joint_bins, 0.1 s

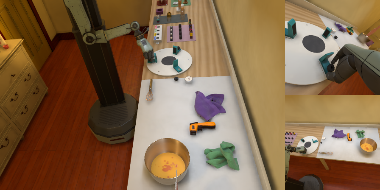R joints -94 -2 99 -34 -84 71, 161 429 36, -1 0 -100, 92 39 -1, 21, tips 19 28 148, 20 84 150, 8 52 89, -14 49 79. Torso joints 834. Base. Camera 1621 335 1074, -72 -1 -70, 12 98 -14

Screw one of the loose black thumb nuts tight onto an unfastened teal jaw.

132 124 132 134 138 111 46 128 128 128 128 128 128 128 128 128 128 128 128 128 128 128 128
